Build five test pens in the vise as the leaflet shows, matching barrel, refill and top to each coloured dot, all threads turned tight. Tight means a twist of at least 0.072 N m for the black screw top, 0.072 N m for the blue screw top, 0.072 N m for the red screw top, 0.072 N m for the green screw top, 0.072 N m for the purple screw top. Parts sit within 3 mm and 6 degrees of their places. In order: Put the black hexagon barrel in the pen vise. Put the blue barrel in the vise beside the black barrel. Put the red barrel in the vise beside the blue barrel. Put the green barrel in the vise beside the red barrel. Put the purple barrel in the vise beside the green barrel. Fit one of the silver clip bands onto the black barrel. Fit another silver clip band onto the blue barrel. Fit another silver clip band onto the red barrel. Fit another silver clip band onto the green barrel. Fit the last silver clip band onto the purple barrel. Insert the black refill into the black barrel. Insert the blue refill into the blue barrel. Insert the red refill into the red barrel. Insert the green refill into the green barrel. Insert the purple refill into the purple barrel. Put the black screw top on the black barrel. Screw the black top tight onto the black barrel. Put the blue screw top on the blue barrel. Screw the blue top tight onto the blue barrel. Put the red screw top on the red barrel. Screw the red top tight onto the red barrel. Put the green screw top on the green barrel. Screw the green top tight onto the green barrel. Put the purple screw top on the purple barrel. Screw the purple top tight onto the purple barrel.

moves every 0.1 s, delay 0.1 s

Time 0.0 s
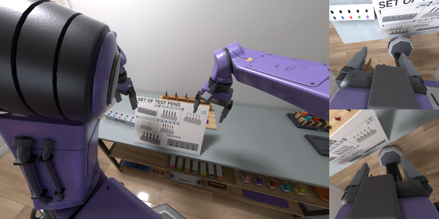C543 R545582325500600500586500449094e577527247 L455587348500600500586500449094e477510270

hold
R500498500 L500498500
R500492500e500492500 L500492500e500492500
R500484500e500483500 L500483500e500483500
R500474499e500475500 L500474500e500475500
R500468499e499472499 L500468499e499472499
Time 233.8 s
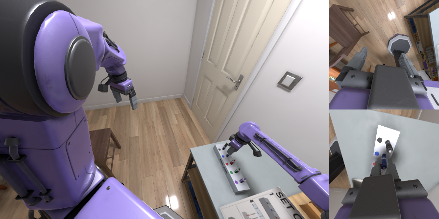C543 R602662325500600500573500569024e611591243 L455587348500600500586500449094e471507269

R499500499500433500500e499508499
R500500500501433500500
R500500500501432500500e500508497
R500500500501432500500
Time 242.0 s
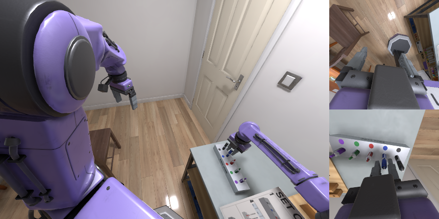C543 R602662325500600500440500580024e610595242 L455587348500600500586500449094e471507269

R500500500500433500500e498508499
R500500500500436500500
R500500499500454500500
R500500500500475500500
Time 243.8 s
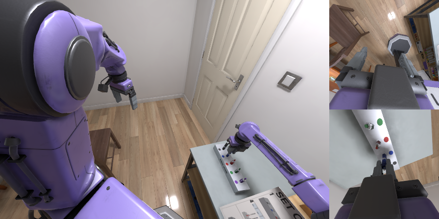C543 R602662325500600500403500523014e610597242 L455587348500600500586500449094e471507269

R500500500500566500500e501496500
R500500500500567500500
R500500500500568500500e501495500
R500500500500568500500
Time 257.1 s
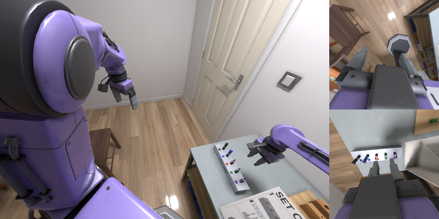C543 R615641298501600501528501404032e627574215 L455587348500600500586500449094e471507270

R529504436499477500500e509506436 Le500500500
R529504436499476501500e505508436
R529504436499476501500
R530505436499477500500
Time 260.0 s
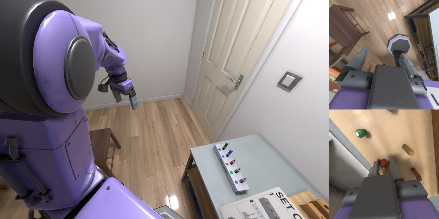C543 R647683228500600500599500487032e621581164 L455587348500600500586500449094e471507269

hold
hold
R500500500500500500468
hold
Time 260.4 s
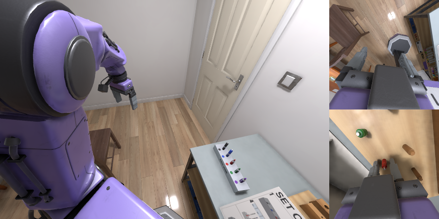C543 R647683228500600500599500487021e621581164 L455587348500600500586500449094e471507269

hold
hold
R500492500500498500500
R500480500500493500500
R500465500500480500500
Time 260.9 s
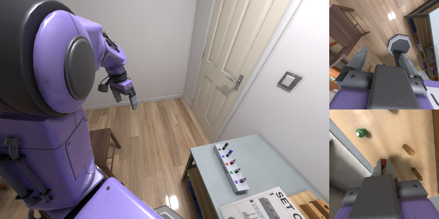C543 R647682228500600500599500488014e620580163 L455587348500600500586500449094e471507269

R500455500500461500500
R500449500500445500500
R500448500500436500500
R499448505500434500500
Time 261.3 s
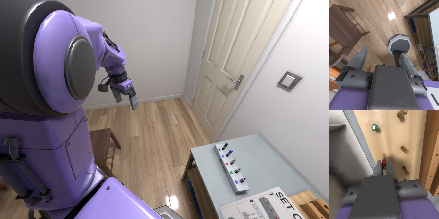C543 R647667228500600500595499532014e616580156 L455587348500600500586500449094e471507270

R497450513499434500500
R494458528499440500500
R490471546499453500500
R487484561500466500500
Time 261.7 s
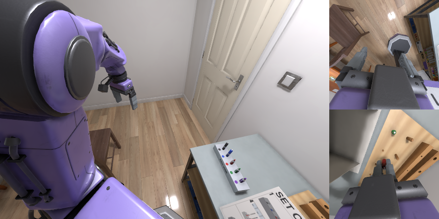C543 R646652233501600500549499587014e618579158 L455587348500600500586500449094e471507270

R486493569500477500500
R484497571500481500500e526493561
R482499570500481500500e521496563 Le500502499
R477500569501478500500e516497563
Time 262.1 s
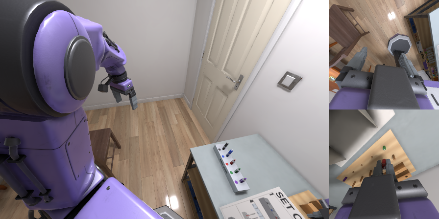C543 R641648255500600499522501598014e626576178 L455587348500600500586500449094e471507269

R473500567501473500500e511498562
R467501565501467500500e507499561
R462501563501461500500e502501560
R458501560501456500500e498503558
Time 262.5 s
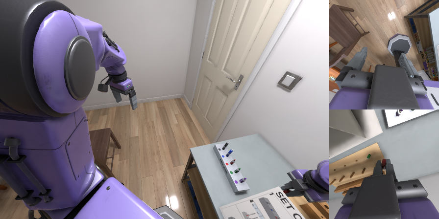C543 R632649278500600499489501599014e629576199 L455587348500600500586500449094e471507269

R455501558501452500500e493505557 Le500501500
R454501556501450500500e489508557
R453501556501449500500e485508558
R455505553501448500500e482512553
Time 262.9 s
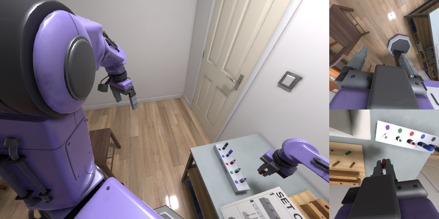C543 R618649297500600499439501579014e626578218 L455587348500600500586500449094e471507269

R459510547501445500500
R469514536501447500500
R482518521501454500500
R493517508501468500500
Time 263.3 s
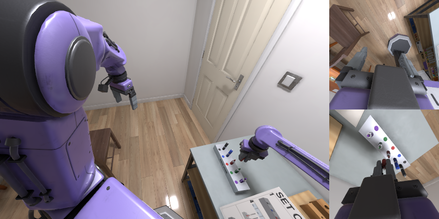C543 R605652312500600499404501529014e620582232 L455587348500600500586500449094e471507269

R500511501501482500500
hold
hold
hold
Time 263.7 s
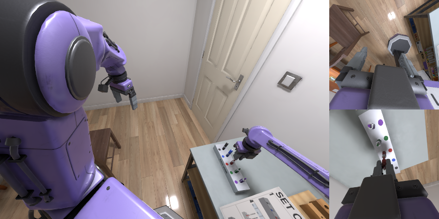C543 R604656313500600500400500507014e620584232 L455587348500600500586500449094e471507270

R499507500e499507501
R500513500
R500518499
R500516500
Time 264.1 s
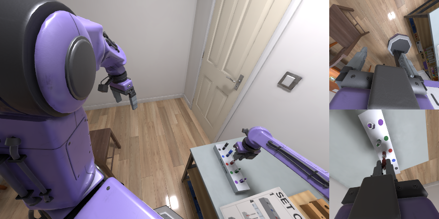C543 R604658313500600500400500507014e619586232 L455587348500600500586500449094e471507269

R500511500
hold
hold
hold
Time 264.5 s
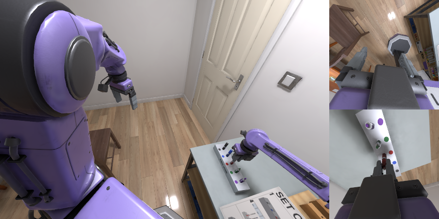C543 R604661313501600500400501507014e619587233 L455587348500600500586500449094e471507270

hold
R500503500500522501500
R500503500500544501500e500497501
R500503500500562500500
R500502500500567500500e500494501
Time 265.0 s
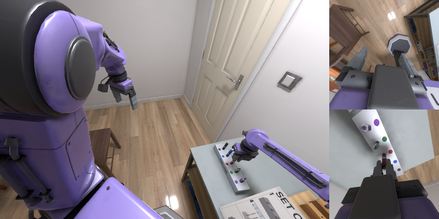C543 R604661313500600500406500535014e619586233 L455587348500600500586500449094e471507270

R500502500500568500500
R500502500500568501500
R500502500500568501500e499492504
R500502500500568501500
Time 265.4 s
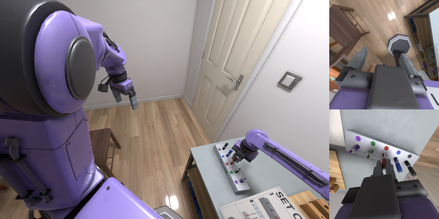C543 R604661313500600500457500590014e619582234 L455587348500600500586500449094e471507270

R500502500500568500500e499495503
R500502500500568500500
R500502500500568500500
R500502499500568501500e499490502
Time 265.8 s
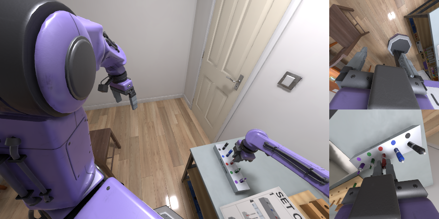C543 R604661313501600500533500594014e619579235 L455587348500600500586500449094e471507270

R500502499500568501500
R500502499500568501500e499493503
R500502500500568500500
R500502500500568500500
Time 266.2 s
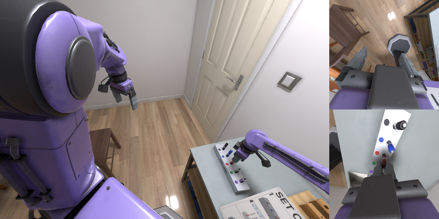C543 R604662313500600501590499544014e618576236 L455587348500600500586500449094e471508270

R500502500500568500500e496488506
R500502500500568501500
R500502499500568501500e497491504
R500502499500568501500
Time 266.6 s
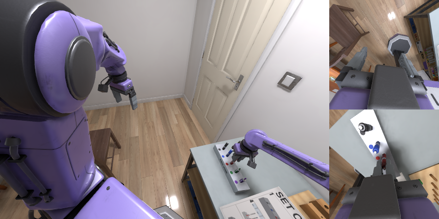C543 R604662313501600500595499468014e617572238 L455587348500600500586500449094e471507270

R500502499500568501500e496489504
R500502500500568501500
R500502500500568500500e494489506
R500502500500568500500
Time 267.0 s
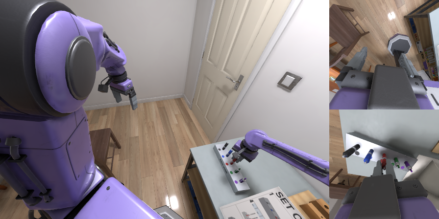C543 R604662313500600500545500411014e615568240 L455587348500600500586500449094e471507270

R500502500500568500500
R500502500500564500500e492487507
R500502500500546500500
R500502500500525500500
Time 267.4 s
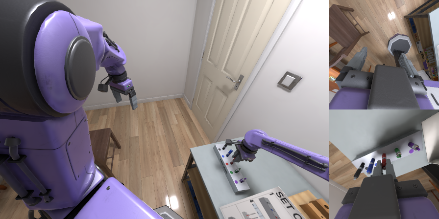C543 R604662313500600500471500404014e612563242 L455587348500600500586500449094e471507270

hold
hold
hold
R500502500500500501510
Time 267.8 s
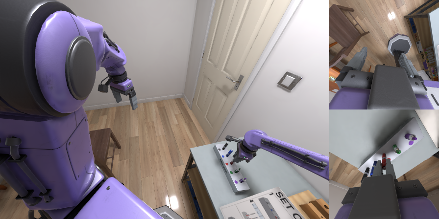C543 R604662313501600500458500409014e612563242 L455587348500600500586500449094e471507270

hold
hold
hold
R500499499500497500500
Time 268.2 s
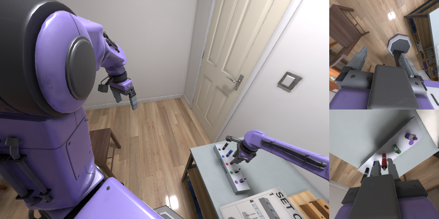C543 R604662313500600500458500409024e612563242 L455587348500600500586500449094e471507269

R500499499500479500500
R500499500500457500500e506509494
R500500500500440500500
R500500500500434500500e508515493
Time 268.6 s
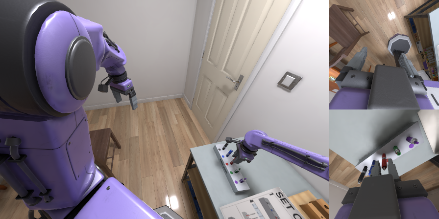C543 R604662313500600500485500401024e614565241 L455587348500600500586500449094e471507269

R500500500500433500500
R500500500500433500500e507514492
R500500500500433500500
R500501500500433500500e506515493
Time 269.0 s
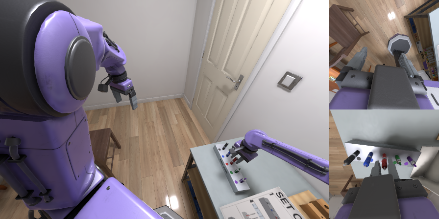C543 R604662313500600500559500419024e616570239 L455587348500600500586500449094e471507269

R500500500500433500500
R500500500500433500500e505515494
R500500500500433500500
R500500500500433500500
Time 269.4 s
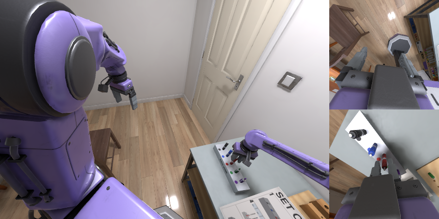C543 R604662313500600500599500483024e617575237 L455587348500600500586500449094e471507269

R500500500500433500500e504511496
R500500500500433500500
R500501500500432500500e503513495 Le500502499
R500500500500432500500
